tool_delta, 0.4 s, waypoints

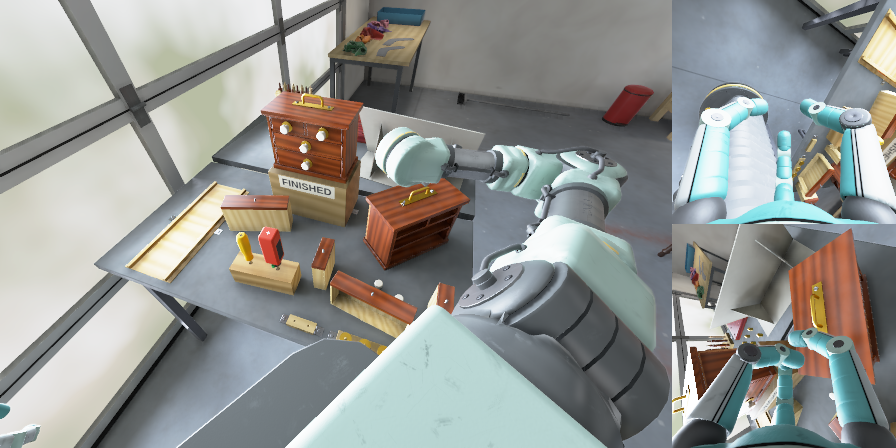R 190 400 560, 32 61 72, -25 79 -56, 13, tips 0 16 125, 12 8 143, -10 8 141. L -451 461 39, -7 95 30, -55 -29 78, 43, tips 0 30 147, 26 -15 147, -26 -15 147. Base. Head -40 47. Camera 1511, 0 73 68, 100 0 0

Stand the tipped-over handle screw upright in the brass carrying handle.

R499500500500500500510t500508490i503501504m496500505 L500500500499501500499t500500500i501499500m500500500 B500500500 E500500
